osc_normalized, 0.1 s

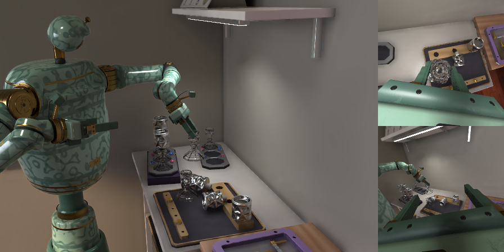R 393 -239 459, 39 92 -8, 92 -38 12, 110. L 435 275 276, 54 14 -83, 26 -97 0, 47. Base. Camera 1095 -1107 784, -42 86 -30, 90 43 -3

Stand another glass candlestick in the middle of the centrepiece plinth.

[0.000, 0.000, 0.000, 0.000, 0.000, 0.000, -1.00, -0.034, 0.139, 0.024, -0.005, -0.002, 0.095, 0.34, 0.000, 0.000, 0.000]
